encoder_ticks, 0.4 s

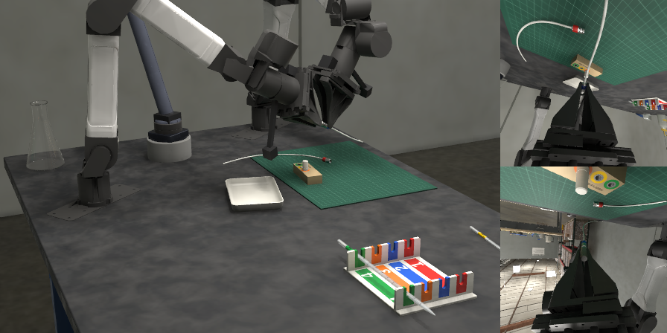R joints 43 6 123 -9 59 -34, 348 62 110, 19 88 -43, -96 8 -26, 11. L joints 23 14 95 66 54 -78, 357 106 101, -15 -57 -81, 97 -23 -3, 8. Camera 1194 -1382 581, -54 78 -32, 82 57 -2
2540,2113,3448,1949,2719,1665,11,2306,2205,3124,2800,2665,1158,8

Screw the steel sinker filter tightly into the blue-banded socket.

2485,2160,3406,1956,2676,2218,9,2306,2205,3124,2800,2664,1158,0
